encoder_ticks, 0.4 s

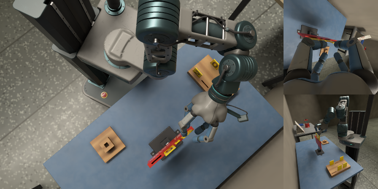R joints 3 -24 -13 133 79 49 91, 426 -190 336, -2 -70 -72, -73 -48 48, 35, tips 0 -27 157, 27 0 157, 0 27 157, -27 0 157. Torso joints 589. Base. Camera 283 -247 1090, -7 12 -99, 90 44 -1
2082,1772,1902,3556,2950,2607,3078,35,0,-27,157,27,0,157,0,27,157,-27,0,157,589,0,0,2048

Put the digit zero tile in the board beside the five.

1888,1805,1869,3599,2931,2594,3082,36,0,-27,157,26,0,157,0,28,157,-28,0,157,589,0,0,2048
